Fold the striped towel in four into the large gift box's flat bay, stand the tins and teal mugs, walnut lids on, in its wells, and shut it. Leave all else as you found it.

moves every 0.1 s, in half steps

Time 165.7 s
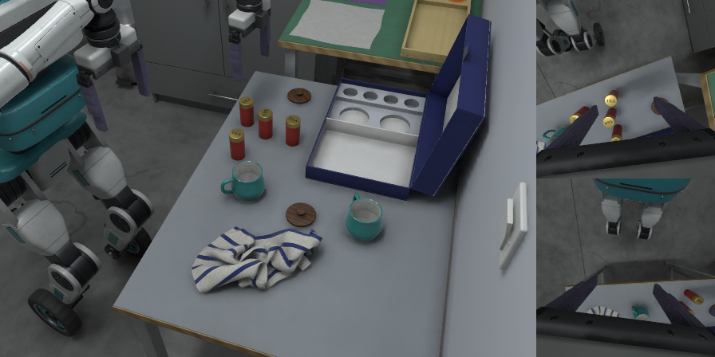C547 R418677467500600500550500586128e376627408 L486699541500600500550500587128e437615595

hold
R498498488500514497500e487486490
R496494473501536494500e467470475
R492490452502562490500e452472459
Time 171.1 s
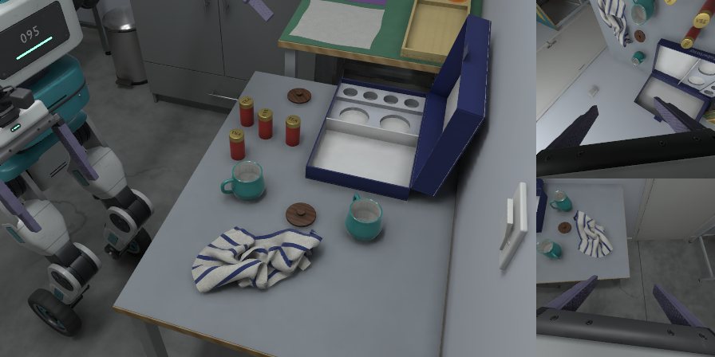C547 R406673397536591479450500414128e316629379 L496641508564538433532566568128e420625619

L566636552515504483500e509616524
L545650536517508483500e505618516
Re500498500 L524656517517512483500e499610506
L505640493513516481500e497596500
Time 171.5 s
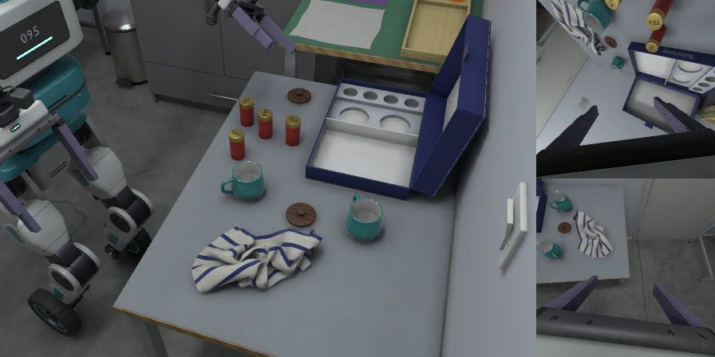C547 R406673397536591479450500414128e316629379 L506673515565537433544553572128e421650623

L491588461507522474500e504588486
L484508430497526458500e512568480
L477418411486530442500e520548474
L457368406478534435500e524534473
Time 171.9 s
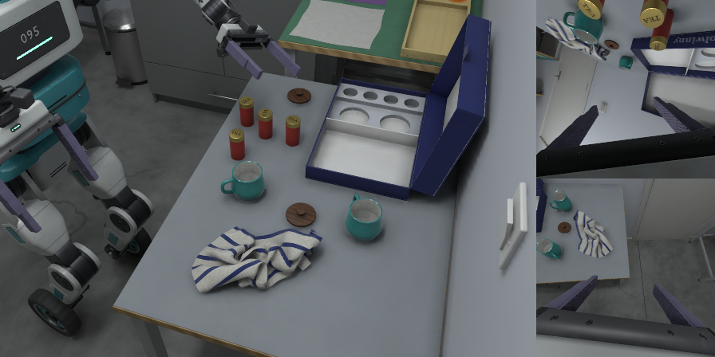C547 R406673397536591479450500414128e316629379 L503675502559515421572535560128e423666619

L431356409478538435500
L407364414481540435500
L386378420485542435500e532512464
L367398425488546435500
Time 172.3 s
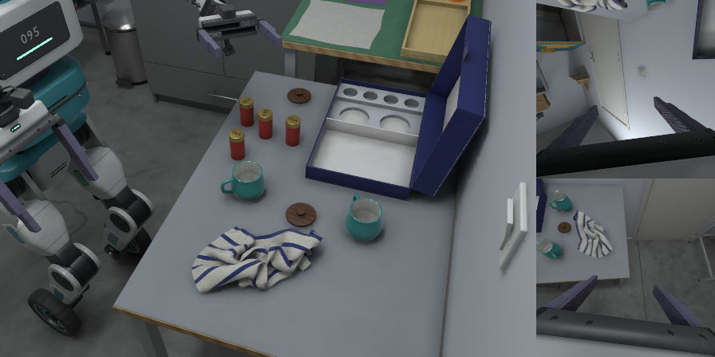C547 R406673397536591479450500414128e316629379 L484646482531480407595499532128e430670612

L355424432494548435500
L348450443498546434500e537496460
L344474454502546436500e536494458
L349500463508546437500e536484458
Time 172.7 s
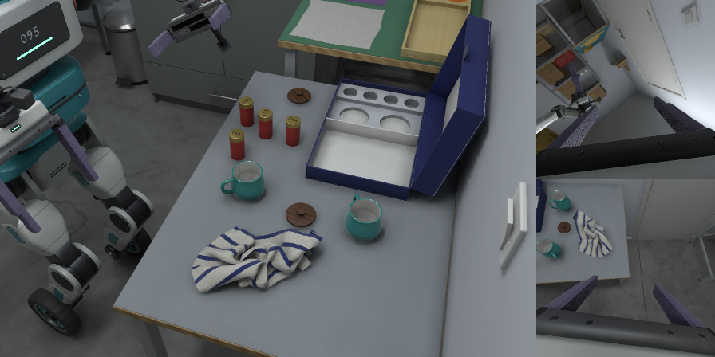C547 R406673397536591479450500414128e316629379 L451634469485474405588453498128e438669603

L360524474512544436500e534478459
L375546483517542435500
L394562490520538435500
L416574498524534437500
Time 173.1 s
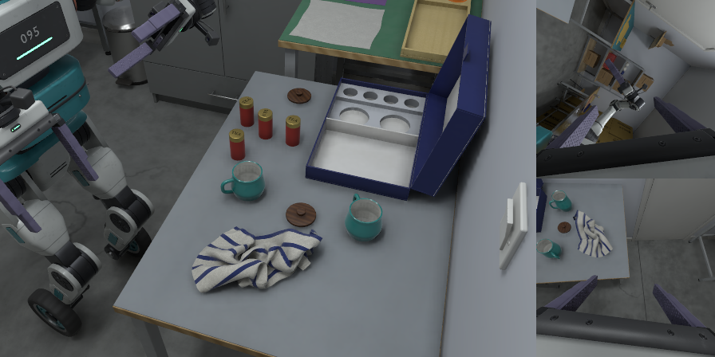C547 R406673397536591479450500414128e316629379 L423642465449502414551420468128e445663594

L439584508526530437500
L464588513528524439500
L487586516528520439500e517448471
L508582519529518440500
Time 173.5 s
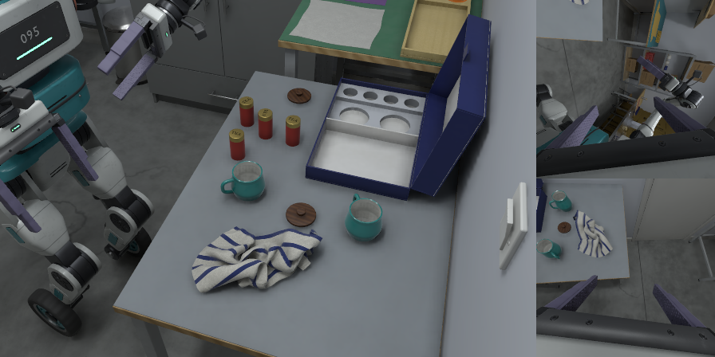C547 R406673397536591479450500414128e316629379 L414661467444544430503416445128e450654587

L527574524530514442500
L541564526530508445500
L554552526527504447500e505450483
L563540526525502449500e502448483
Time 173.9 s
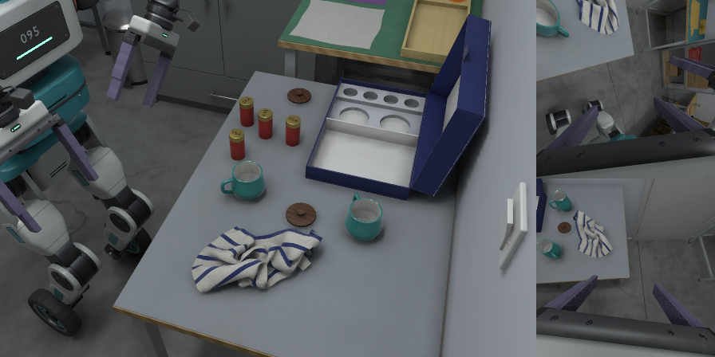C547 R406673397536591479450500414128e316629379 L423676473465577447467437430128e451643581

L568528530525500451500e500454484
L570516529522498454500e497456484
L571506527520496458500e496456485
L567498525520496461500
